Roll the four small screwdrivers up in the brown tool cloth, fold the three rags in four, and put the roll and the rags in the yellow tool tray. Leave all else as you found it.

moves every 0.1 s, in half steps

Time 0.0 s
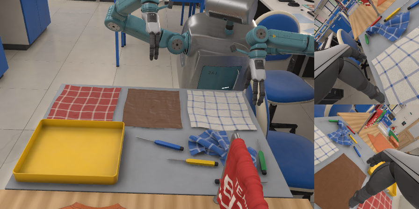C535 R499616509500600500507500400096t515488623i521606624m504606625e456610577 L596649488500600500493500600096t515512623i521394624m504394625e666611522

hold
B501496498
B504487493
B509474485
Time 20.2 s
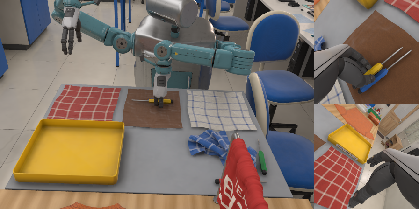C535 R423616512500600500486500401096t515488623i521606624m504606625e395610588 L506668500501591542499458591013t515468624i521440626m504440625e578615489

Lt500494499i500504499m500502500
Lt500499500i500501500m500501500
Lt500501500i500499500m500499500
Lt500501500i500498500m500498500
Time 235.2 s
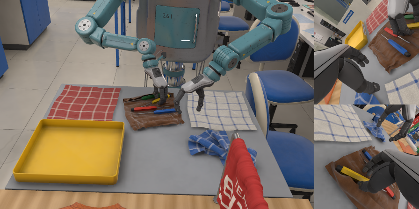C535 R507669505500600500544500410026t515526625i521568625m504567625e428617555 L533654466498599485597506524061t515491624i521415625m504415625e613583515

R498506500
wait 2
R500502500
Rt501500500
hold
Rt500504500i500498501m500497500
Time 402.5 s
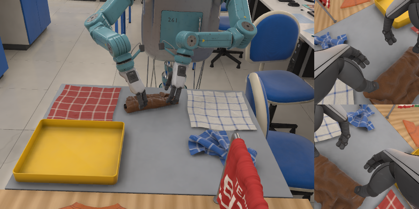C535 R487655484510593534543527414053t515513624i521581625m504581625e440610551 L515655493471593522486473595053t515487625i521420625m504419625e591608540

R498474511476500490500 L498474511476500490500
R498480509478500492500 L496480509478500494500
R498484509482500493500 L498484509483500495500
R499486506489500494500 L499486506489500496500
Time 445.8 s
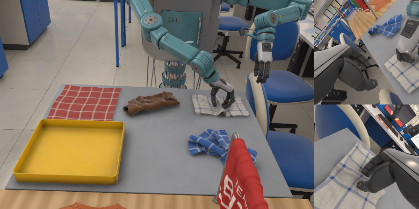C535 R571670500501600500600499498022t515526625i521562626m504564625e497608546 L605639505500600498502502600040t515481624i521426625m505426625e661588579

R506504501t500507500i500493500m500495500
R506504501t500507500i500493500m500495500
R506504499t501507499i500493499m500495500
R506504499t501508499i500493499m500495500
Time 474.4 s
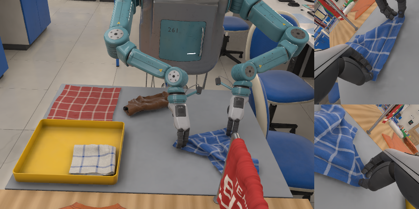C535 R525670440500600499507499400014t515533624i521562625m504562625e465611508 L572671456500600500519500598006t516462623i521441625m504442625e637606520

R494506511502506500500 L505502503t500501501
Rt500497501 Lt499506501i500498500m499496500
R498506502500502502500 Lm499495500
Lm499495501
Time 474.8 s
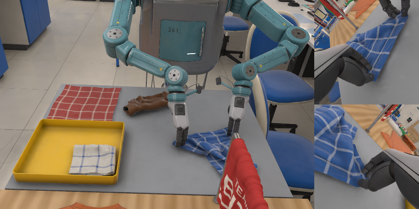C535 R525670441500600500504500400015t515532625i521562625m504562625e464610508 L573671457500600500519500598011t515466624i521439625m504440625e637606521

Rt499498500 Li500499501m500496501
Lt500503501
R497506505500502500500
R496506509500504500500 L502502502500502500500
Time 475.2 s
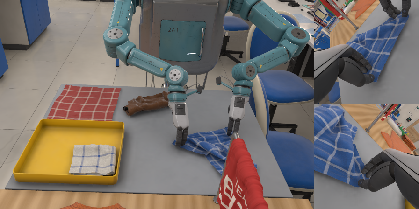C535 R525670442500600499503499400015t515531624i521562625m504562625e464610508 L573671457500600500519500598014t515467624i521439625m504437625e637606521

R497506515502508500500 L505502505
R496504521502510500500 L505502507500504500500i500498500
R495506527500512502500 L506504509500504500500t500503500
R495506529500514502500 L508504511500506500500m500500501
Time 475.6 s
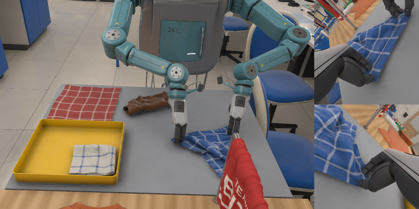C535 R524670446500600499496499400016t515531624i521562625m504562625e462611509 L574671458500600500522500598015t515467624i521438625m504437625e639606522

R496506531500516502500 L508504511t500503501
R496506533502514500500t499499500 L508504511502504500500m500501500
R496506533502514500500 L506504511502506500500t500499500i500501500
R496506531500514502500t499500501 L507504513
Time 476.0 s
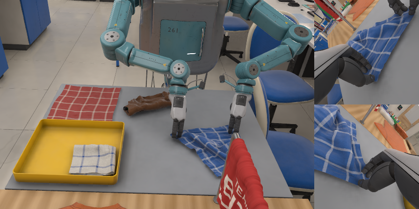C535 R524670453501600499485500401016t515531624i521562625m504562625e461613510 L575670461500600500526500597016t515468625i521438625m504437625e641606524

R498506533500512502500i500500499 L507504513500504500500
R499506535502512502500e498504500 L506504511500504500500m500501500
R498506533502512500500 L506504511500504500500
R500506531500512500500t498497501i500500501 L506504511502504500500t499501500
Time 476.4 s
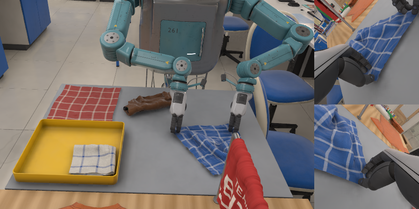C535 R524670460501600500477500403012t516534624i521562625m504562625e460614510 L576671463500600499529501596014t515468624i521438625m504438625e643605525

R502506532500512502500 L506504511502504500500
R502506530502510502500t497496500 L506504509500504500500
R501506526502508502500t497495500 L506504509500504500500
R500506522500506502500 L505504507
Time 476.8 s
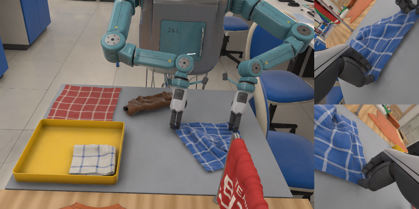C535 R524670465500600500470500404014t515532624i521562626m504562625e461616511 L577671465500600499531501595015t515468624i521439625m504438625e645605527

R502506520500504502500 L505504505502502500500
R501506514500504500500 L503504504
R500506508 L503504504
hold
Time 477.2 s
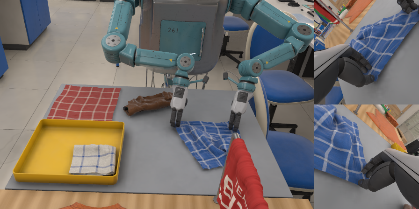C535 R525670468501600499468499405015t515532624i521561626m504562625e462617511 L577671466500600500532500595015t515468624i521439625m504438625e645605528

hold
R498506502502500502500 Lm500501500
Ri500500499 Lt501500501
hold
R498502500 L502502500
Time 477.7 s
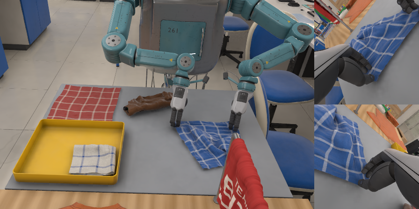C535 R525670468500600500468500405015t515532624i521561625m504562625e462617511 L577670466500600500532500595014t515468625i521439625m504439625e645605528

R498492498498498500500i500501500 L502492498498498498500
R499480496496496501500t499500500i500502500 L501480496496498499500t500501500m500500501
R500470492494494501500t501507499i500498500m500498500 L498470492494498501500
R502468487492492500500t502512497i500495499m500497499e492480491 L500468488492496502500m500499500
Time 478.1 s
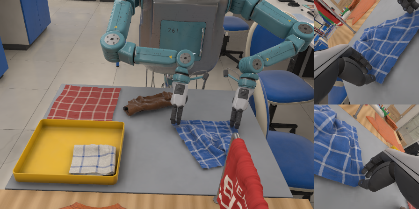C535 R524666467500600497471497404012t514534624i521561625m504561625e461616511 L577666465500600497531503595014t515468625i521439625m504439626e646604528

R504472479489490498500t501501500i500502501m500499500e491480494 L500470480491496504500
R506476470489488496500t500496501i500502501m500501500e493484495 L498474470489496506500
R511480459487486494500i500502501e493486495 L498478460489496508500
R511482451486486492500 L497482454487496509500
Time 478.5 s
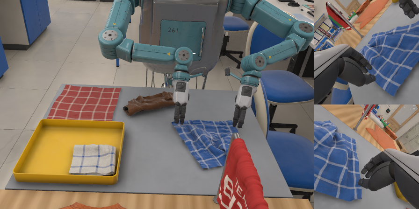C535 R526661459504599488480489403014t515533624i521562625m504561625e459612509 L577661457496599489527512595015t515468625i521439625m504438626e646603527

R511484443486486492500m500501500 L498484447486496511500
R515486440484484493500 L500488445486496513500e490502492
R517490440484484493500 L499490443486498513500
R517494440484486493500 L497492443486498513500
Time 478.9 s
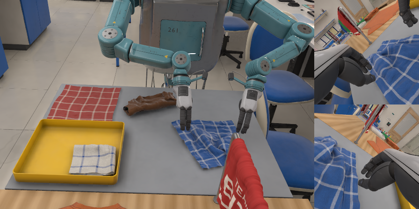C535 R530658446511597479490480403014t515532624i521562625m504562625e459610509 L576658445487597479524524594015t515468625i521439625m504438626e644604525

R515496442484486493500 L496496446486498513500
R518498446484486493500 L496498446486500511500
R522500443483486495500e520498496 L495502442486500511500
R525504440481486496500e527498495 L492504438486500511500
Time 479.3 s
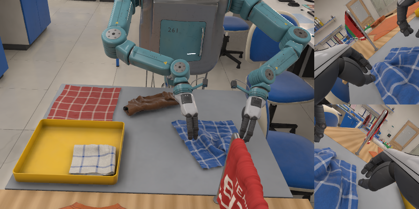C535 R535657433517593469499468405014t515532624i521562625m504562625e462610508 L575658432479593469521535591015t515468625i521439625m504438626e639607523

R525504438481486496500 L490506437484500511500
R527506438481486496500 L490506437484502511500
R526508444481488496500 L491506443485502509500
R523508453483490497500 L493510452487500509500
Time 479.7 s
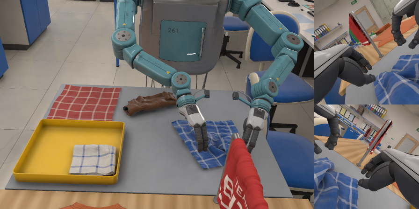C535 R540659420523588459507456410014t515532624i521562625m504562625e471612508 L573659419472587460519546587015t515468625i521439625m504438626e631611519

R516510468489494498500 L494512467491500506500
R509512482494496499500 L497514482
R503520493498498498500 L498518492
R500526498 L500526498498500500500
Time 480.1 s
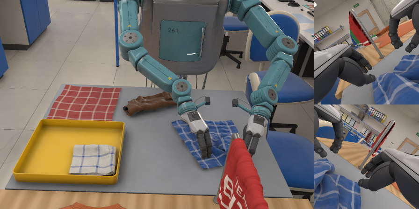C535 R542662417525586456509453412014t515532624i521562625m504562625e478613509 L572662416470586458518549585015t515468625i521439625m504438626e626615517

R500526500 L500526500
R500520500 L500520500
R500510502
L500502500
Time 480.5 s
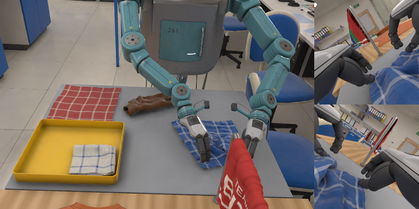C535 R542665417525586456509453412014t515532624i521562625m504562625e480615510 L572666415470585457518549585015t515468625i521439625m504438626e624618518

R500500500
hold
hold
R500506500 L500506500
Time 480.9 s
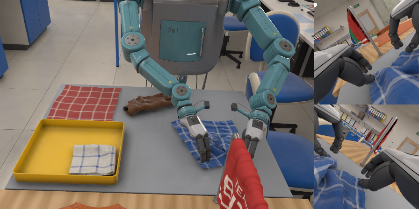C535 R542665417525586456509453412014t515532624i521562625m504562625e480615510 L572666416470585457518549585015t515468625i521439625m504438626e624618518

R500512500 L500510500
R500514500 L500512500
R500512500 L502512500
R500510500 L502510500
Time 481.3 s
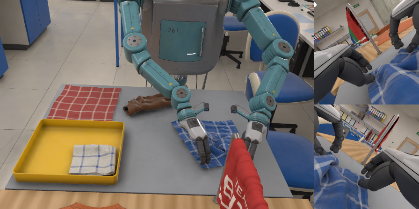C535 R542668417525586456509453412014t515532624i521562625m504562625e482616511 L572668415470585457518549585015t515468625i521439625m504438626e623619518

R500508500 L500508500
R500506500
L500504500
R495504497t500498500 L502504500500498500500
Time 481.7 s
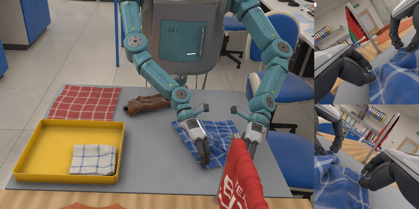C535 R542669417525586456509453412013t515534624i521562625m504562625e482617511 L572669416470585457518549585014t515467625i521439625m504438626e623619518

R491504496500502502500 L504504497t500501500
R487504494500504502500 L506502497502496500500
R483502495500504502500t500497501 L507502497502496498500t499502500
R478502494500504502500t499496501 L507502497502494498500
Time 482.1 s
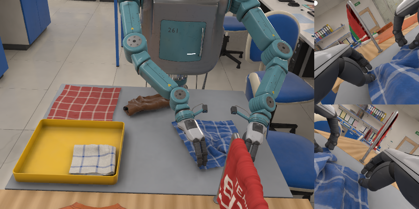C535 R539669416523587456508453412013t516534624i521562625m504562625e482617511 L573669415472586457516549586013t516467624i521439625m504438626e623620518

R478502492500504502500 L507502497502494498500
R478502492501504504500t498496501 L507502497500494498500t499503500
R476504492501504504500t498495501 L509502494500494498500
R476504492501504504500e493492495 L507502495502496498500t498503500
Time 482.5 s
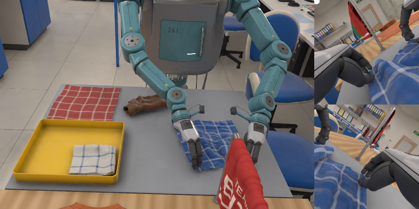C535 R535669414521587455506453412013t516533624i521562625m504562625e480617511 L575669414475586456513548587014t516467624i521439625m504438626e622621519

R476504492500506502500 L509502494502496498500
R476504492500506502500 L509502496502494498500t498503501
R478504492501504504500t497495501 L509502496502494498500
R478504492501504504500 L507502497500494498500
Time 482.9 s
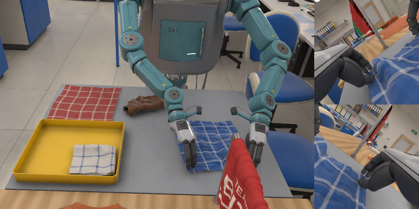C535 R531669413518588455504454411014t516533624i521562625m504562625e478615510 L577669414478587456510547588014t515468624i521439625m504438626e622621518

R478504492500504502500 L507502497500496498500t499503501
R480504494500504502500 L506504497502496498500
R485506495t497495501 L505504495e499494496
R489506496500502502500 L504502497500498500500e501496496
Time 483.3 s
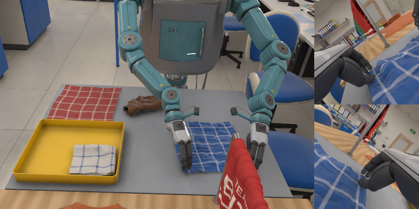C535 R528669412516588455503454411014t515532624i521562625m504562625e477615510 L578669413480588456509546588014t515467624i521439625m504438626e622621518

L504502497
R495506497
R496506499
Lt500503501
hold
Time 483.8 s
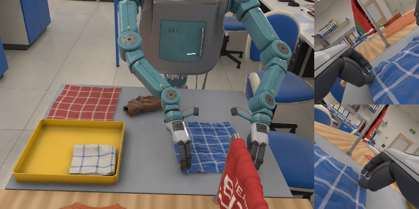C535 R527669412515588455502454411014t515532624i521562625m504562625e477615510 L578669413480587456508546588014t515468624i521439625m504438626e622620518

R498504498t498494501
R498494498 L500494498
R498484498 L500482498
R498474500 L500470500
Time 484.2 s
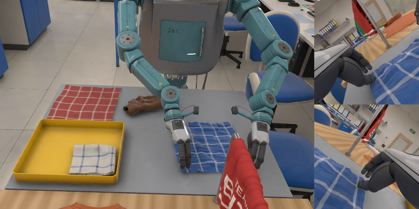C535 R526667411515588455502454411019t513527625i521562625m504562625e475614509 L578667413480588456508546588017t515470625i521439625m504438626e623620518

R500468502t501502500 L500468500t500499500
R500480500t502504499 L500478500500500500500t500498499
R500494498t502504499 L500494500
hold
hold
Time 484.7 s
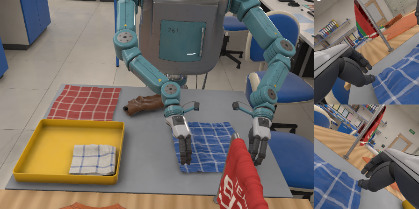C535 R526663411515588455502454411016t515531624i521562625m504562625e473613509 L578663413480588456508546588015t515468624i521439625m504438626e625617518

R499492504503500504500t500497500i500504500m500503500 L499494504504498497500t500503500i500497500m500497500
R500488510507500507500t500492500i500509500m500509500 L496488511507494495500t500508500i500491500m500492500
R499486518512498510500t500486500i500514500m500514500 L492486522512490490500t500513500i500486500m500487500
R499490529517498513500t500485500i500515500m500515500 L490490532516486487500t500515500i500484500m500485500
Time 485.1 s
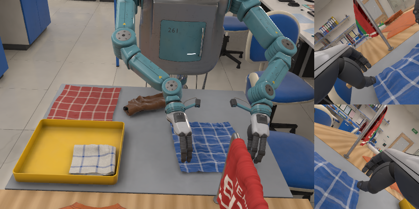C535 R526661414511591459505459409032t515524624i521570626m504570625e471611508 L578661415486590460506541591030t515476624i521430625m504430626e626616517

R498490533519498515500e484470489 L489492539519486484500
R499494537523498514500 L488492541523486483500i500495500
R497494537523498512500 L488494541524490487500
R497498537522496508500 L488498541523494492500
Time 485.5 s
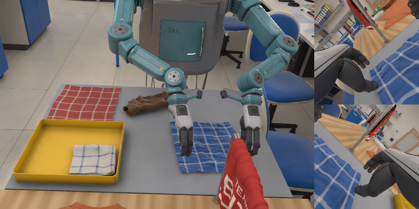C535 R526660421503596472509471405051t515514624i521580625m504580625e468605506 L576660423498596472501529596051t515486624i521420625m504420626e626613516

R499502537521496504500 L489502539521496494500
R499508535521498502500 L489508537520498498500e499488494
R498514533521498502500 L488514533520502500500
R498516533518498501500 L490516531518504501500
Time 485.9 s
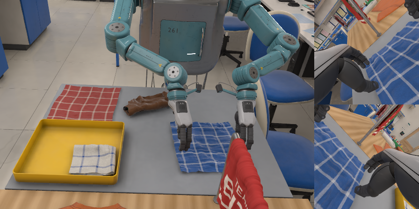C535 R525661430500599488512488401052t515513624i521580625m504580625e465604506 L573661433501599488500512599051t515486624i521420625m504420626e625611515

R499516529515498501500 L491518528516504501500
R499514525513498502500 L492516524513502502500
R499512518510498500500 L495512517509502502500
R500508512506498499500 L496508511506502501500
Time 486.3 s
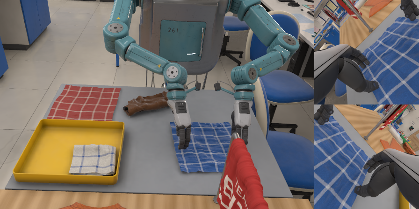C535 R525664435500600497514497401052t515513624i521580625m504580625e464604506 L572664438500600497502503600051t515486624i521420625m504420626e626611515

R499504504
R500502500502500500500
L500500500
hold
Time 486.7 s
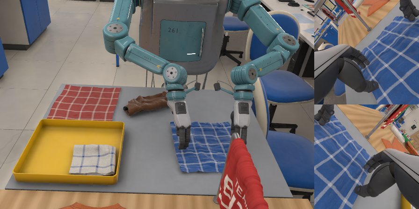C535 R525665436500600499514499401052t515513624i521580625m504580625e464605506 L572665439500600499503501600051t515486624i521420625m504420626e625611515

L500502500
R502506502 L502506500500502500500
R505512503500502500500 L502512498
R505516503 L502516498500502500500
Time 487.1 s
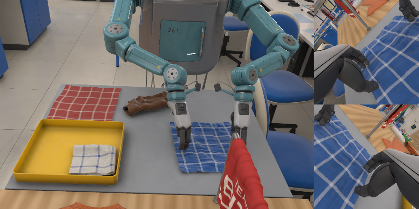C535 R525666437500600499514499401052t515513624i521580625m504580625e465605506 L572666439500600499504501600051t515486624i521420625m504420626e625612515

R505516503500502500500 L500516500500502500500
R502514502 L500516500
R502512500 L500514500
R502512500e504498499 L500512500
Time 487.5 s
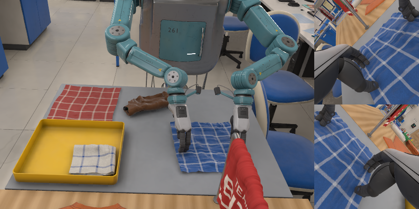C535 R526669437500600499513499401052t515513624i521580625m504580625e466607507 L572670439500600499505501600051t515486624i521420625m504420626e625613515

R500510500 L500508500
R500506500 L500506500
R498506500 L500506500
Lt501501500
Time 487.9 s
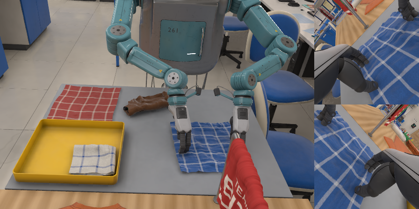C535 R526670437501600499513499401052t515513624i521580625m504580625e466607506 L572671439500600499505501600051t515486624i521420625m504420625e625614516

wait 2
Rm500500501
Rt500504500i500497500m500498500 Lt501497500i500503500m500503500
R500506498t500506500i500495500m500495500 L502506498t501495500i500505500m500505500
R499506494i500495500 L501506496i500505500m500505500
R500506492i500495500m500495500 L501506494t500495500i500505500m500505500
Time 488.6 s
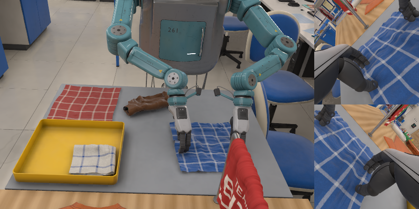C535 R526670437501600500513499401044t515517624i521576625m504576625e467607506 L572671439500600499505501600044t515484624i521425625m504425625e624614515

Rt500504500i500495500m500495500 L500506492t500496500i500505500m500505500
R499506494t500504500i500495500m500496500 L501506494t500496500i500505500m500505500
R501506494t500504500i500495500m500496500 L501506494t500496500i500505500m500505500
R500506492t500504500i500495500m500496500 L501506494t500496500i500505500m500505500
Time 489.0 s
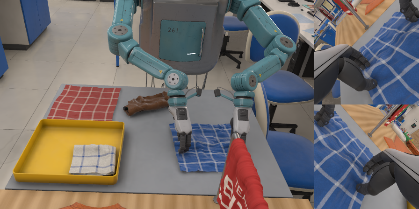C535 R526670435501600500513499401035t515520624i521570625m504570625e468607506 L572671437500600499505501600035t515481624i521431626m504431625e623614515

R501506494t500504500i500495500m500496500 L501506494t500496500i500506500m500505500
R501506494t500505500i500495500m500496500 L501506494t500495500i500506500m500505500
R501506494i500495500m500496500 L501506494i500506500m500505500
R498506492t501505500i500494500m500496500 L501506494t500495500i500506500m500505500
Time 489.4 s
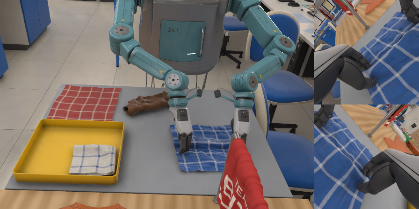C535 R526670434501600500513500401026t515523624i521564626m504565625e469606506 L572670436500600499505501600024t515477624i521438626m504437625e622614514

R498506492t501505500i500494500m500496500 L501506494t500495500i500506500m500505500
R499506494t500505500i500494500m500496500 L501506494t500495500i500506500m500505500
R501506494t500505500i500494500m500496500 L501506494t501495500i500506500m500505500
R501506494t500505500i500494500m500496501 L501506494t501495500i500506500m500505500
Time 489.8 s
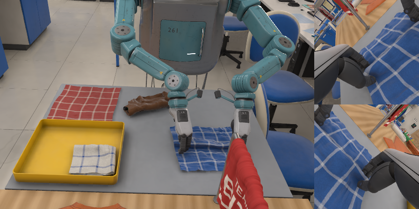C535 R526670433501600500513499401015t515528625i521556626m504560625e470606506 L572670435500600499505501600013t515472624i521445626m504443625e622613514

R501506494t500506500i500494500m500496501 L501506494t500494500i500507500m500505500
R501506494t500506500i500494499m500495500 L499506494t500494500i500507499m500505500
R501506494t500506500i500493499m500494500 L499506494t500494500i500506498m500506500
R501506494t500506500m500494500 L501506494t500494500m500506500
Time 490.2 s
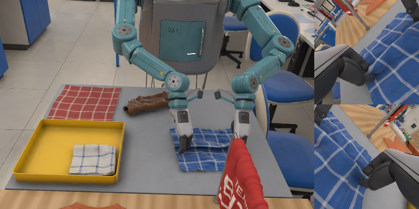C535 R527670432501600499513499401002t515534625i521549625m504554626e472606506 L571670433500600499505501600001t515466625i521452625m504450626e620613513

R499506494t501506500m500494500 L501506494t500494500
R499508494t501507499m500494499 Lt501494499m500502499
Rm500498499 L502508498t501487496i499507497m500504497
R500508498t501513496i499493498m500496498 L502508498t502482493i498511495m501506496
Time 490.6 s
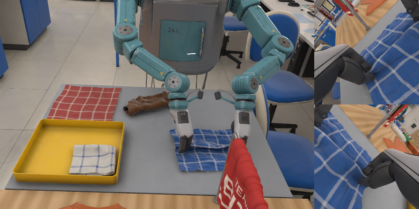C535 R527670431501600499513499401000t515535625i522549625m504550626e473606506 L571670433500600499505501600000t515465625i521451625m504451626e620613513

Rt502519494i498490496m500495497 Lt502481493i498512495m501507497
Rt502519493i498489495
Rt502520493i499489495m501495497
Li500512495
